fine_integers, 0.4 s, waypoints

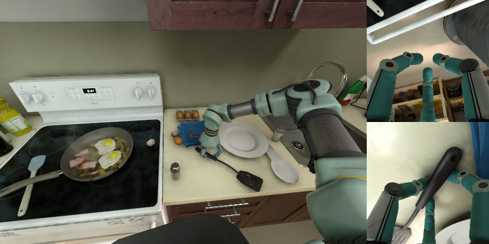R 494 -248 72, -3 4 -100, 56 -83 -5, 44, tips 0 -8 145, 33 24 147, -32 24 147. L 299 381 286, 0 0 -100, 0 -100 0, 20, tips 0 18 147, 15 -9 147, -15 -9 147. Base. Head -15 40. Camera 107 -21 650, 74 -20 -64, -27 -96 0
49390,-24798,7151,-29570,-9102,293,4363,0,-814,14529,3295,2445,14683,-3231,2404,14708,29892,38137,28597,31391,-7,44,1951,0,1777,14665,1533,-884,14658,-1543,-888,14673,0,0,0,-2698,6976

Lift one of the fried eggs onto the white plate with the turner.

49396,-25192,13403,-30722,-3549,-614,2871,0,1452,13092,3213,785,14486,-3033,650,14511,29905,38069,28618,31394,-4,39,1933,0,1728,14609,1534,-869,14695,-1544,-872,14709,-1,-2,-2,-2698,6965
